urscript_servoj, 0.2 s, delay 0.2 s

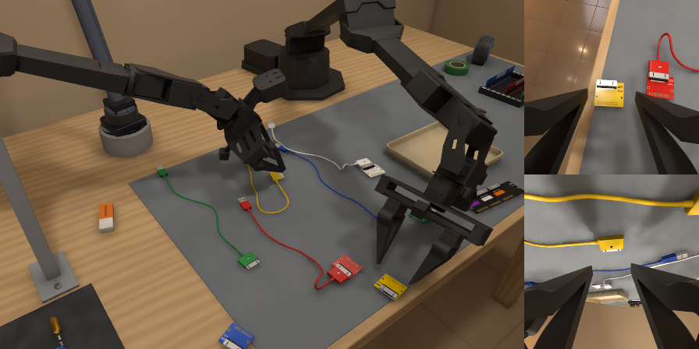R joints 70 41 73 -11 25 15, 295 137 40, 30 60 -75, -89 45 1, 39. L joints 27 59 38 33 69 110, 579 83 33, 0 -58 -82, -100 0 1, 48. Camera 740 -326 498, -58 55 -61, 69 72 -1
servoj([1.2249, 0.7174, 1.2732, -0.1841, 0.4342, 0.2656]) # right
rq_move(105) # right
servoj([0.4779, 1.0230, 0.6603, 0.5814, 1.2113, 1.9117]) # left
rq_move(69) # left

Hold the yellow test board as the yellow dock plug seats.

servoj([1.2269, 0.7256, 1.2731, -0.1985, 0.4363, 0.2792]) # right
servoj([0.4773, 1.0353, 0.6531, 0.5837, 1.2085, 1.9092]) # left
